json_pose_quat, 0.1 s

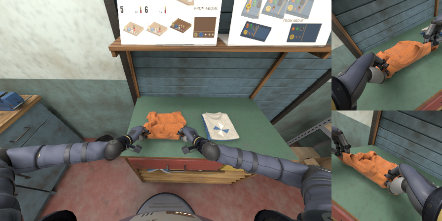R 456 -83 855, 23 37 -90, 94 15 30, 0, tips 14 54 119, 24 57 126, 4 59 127, -12 50 122, -28 52 110. L 460 108 855, 21 -37 -90, -94 19 -30, 0, tips 15 -53 119, 25 -58 126, 3 -58 125, -12 -51 122, -28 -53 109. Base. Head 0 47. Camera 132 -1 1433, 68 0 -73, 0 -100 0
{"right": {"position": [0.456, -0.083, 0.855], "rotation": [0.028, -0.614, -0.758, -0.220], "gripper": 0.000, "thumb": [0.014, 0.054, 0.119], "index": [0.024, 0.057, 0.126], "middle": [0.004, 0.059, 0.127], "ring": [-0.012, 0.050, 0.122], "little": [-0.028, 0.052, 0.110]}, "left": {"position": [0.460, 0.108, 0.855], "rotation": [0.030, 0.598, -0.770, 0.218], "gripper": 0.000, "thumb": [0.015, -0.053, 0.119], "index": [0.025, -0.058, 0.126], "middle": [0.003, -0.058, 0.125], "ring": [-0.012, -0.051, 0.122], "little": [-0.028, -0.053, 0.109]}, "base": [0.000, 0.000, 0.000], "head": [-0.002, 0.819]}

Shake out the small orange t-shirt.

{"right": {"position": [0.426, -0.082, 0.844], "rotation": [0.036, -0.619, -0.757, -0.208], "thumb": [0.020, 0.075, 0.105], "index": [0.019, 0.034, 0.116], "middle": [0.005, 0.044, 0.120], "little": [-0.028, 0.053, 0.110]}, "left": {"position": [0.429, 0.109, 0.844], "rotation": [0.038, 0.604, -0.769, 0.206], "thumb": [0.020, -0.076, 0.104], "index": [0.019, -0.035, 0.115], "middle": [0.005, -0.047, 0.120]}}
